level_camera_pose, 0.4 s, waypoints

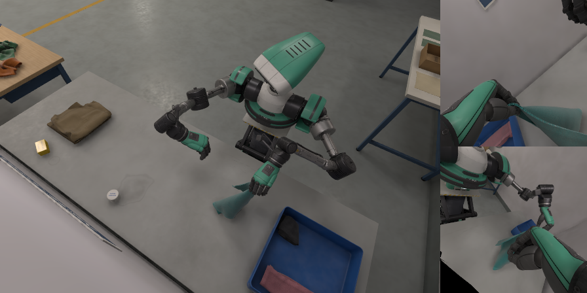R -41 797 522, 9 100 -2, 99 -9 -6, 0, tips 14 44 124, 21 53 126, 4 52 125, -12 50 122, -27 52 109. L 176 840 376, -17 96 -21, 62 27 74, 0, tips 15 -41 126, 20 -55 127, 2 -50 127, -13 -47 121, -28 -49 110. Base. Camera 1161, 4 82 57, 100 -5 0
R490699381509600498599491494000t500500500i500500500m500500500r500500500l500500500 L544710344483596479562527574000t500500500i500500500m500500500r500500500l500500500 B500500500

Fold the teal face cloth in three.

Rt501503499i500496499m501500500 Lt502477491i499516494m502509495
